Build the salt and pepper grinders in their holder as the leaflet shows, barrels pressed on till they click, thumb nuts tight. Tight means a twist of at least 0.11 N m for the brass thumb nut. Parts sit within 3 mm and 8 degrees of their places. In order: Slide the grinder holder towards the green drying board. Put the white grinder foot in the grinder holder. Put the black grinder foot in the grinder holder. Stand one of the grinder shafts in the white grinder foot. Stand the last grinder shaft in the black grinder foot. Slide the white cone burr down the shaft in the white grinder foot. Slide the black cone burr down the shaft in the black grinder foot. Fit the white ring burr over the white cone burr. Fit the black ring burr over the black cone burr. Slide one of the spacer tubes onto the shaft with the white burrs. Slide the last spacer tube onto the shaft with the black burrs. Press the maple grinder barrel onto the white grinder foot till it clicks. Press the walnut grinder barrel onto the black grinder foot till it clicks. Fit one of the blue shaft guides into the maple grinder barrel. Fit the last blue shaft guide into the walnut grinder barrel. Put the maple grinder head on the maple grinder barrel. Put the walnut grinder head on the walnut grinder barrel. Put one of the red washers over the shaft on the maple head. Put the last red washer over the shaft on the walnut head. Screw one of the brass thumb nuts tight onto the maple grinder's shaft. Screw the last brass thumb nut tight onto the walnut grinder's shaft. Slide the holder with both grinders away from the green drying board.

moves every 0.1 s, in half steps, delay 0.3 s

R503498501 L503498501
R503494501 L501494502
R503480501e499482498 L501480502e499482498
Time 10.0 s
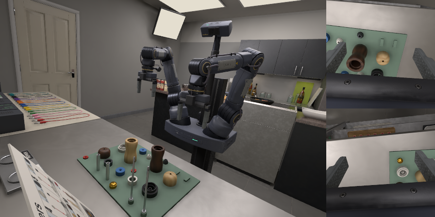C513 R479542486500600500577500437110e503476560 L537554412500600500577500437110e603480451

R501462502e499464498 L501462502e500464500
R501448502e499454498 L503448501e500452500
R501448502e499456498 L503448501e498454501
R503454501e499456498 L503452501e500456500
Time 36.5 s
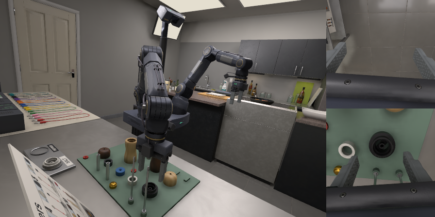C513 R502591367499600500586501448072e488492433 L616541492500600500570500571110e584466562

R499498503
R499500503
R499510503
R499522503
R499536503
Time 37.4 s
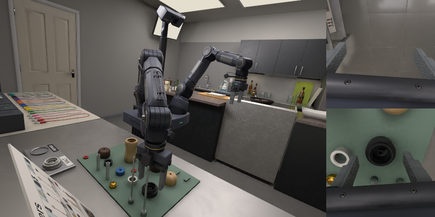C513 R502599367500600500586500448072e488496430 L616541492500600500570500571110e584466562

hold
R501498502
R501498502500498500475
hold
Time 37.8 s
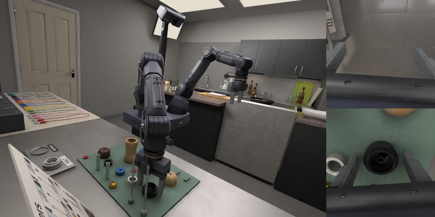C513 R502603367500600500586500448072e489498429 L616541492500600500570500571110e584466562

hold
hold
hold
hold
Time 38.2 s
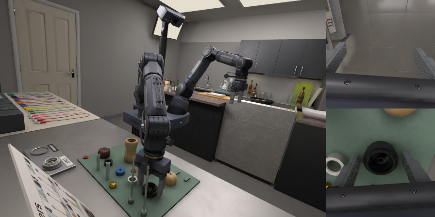C513 R502603367500600500586500449056e489498429 L616541492500600500570500571110e584466562

hold
R499498503498502501490
hold
R499498503500500500500
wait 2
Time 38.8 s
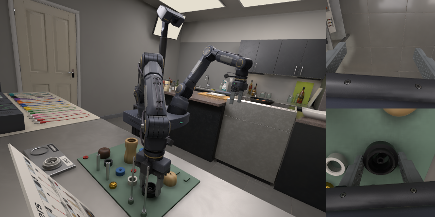C513 R502603367500600500586500448055e489498429 L616541492500600500570500571110e584466562

R501498502
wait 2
R501478502
R499454503
R499422503
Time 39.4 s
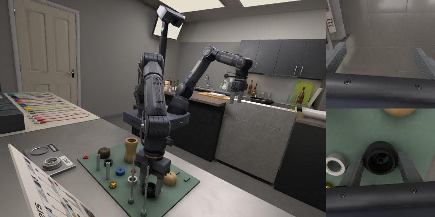C513 R502603367500600500586500449055e489498429 L616541492500600500570500571110e584466562

R493400505
R474396511
R446412521500504500500
R418446531500508500500
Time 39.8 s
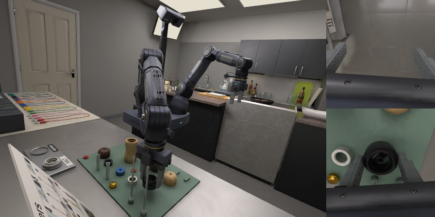C513 R501587367500600500586500449055e487491433 L616541492500600500570500571110e584466562

R400480535500510500500
R389500539500510500500
R387504540500510500500
R389504539500510500500
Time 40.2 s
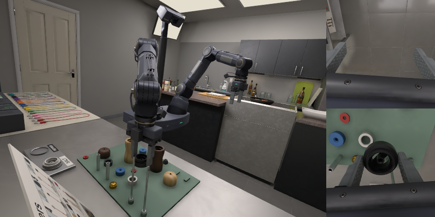C513 R484578373500600499583500444055e478481441 L616541492500600500570500571110e584466562

R391504539500510500500
R389504539500510500500
R389506539500510500500
R391506539501510502500
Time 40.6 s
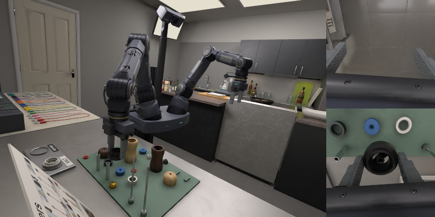C513 R461579381500600499579500439055e469478446 L616541492500600500570500571110e584466562

R389504539501510502500
R389504541500510500500
R389504541500510500500
R389506539500510500500
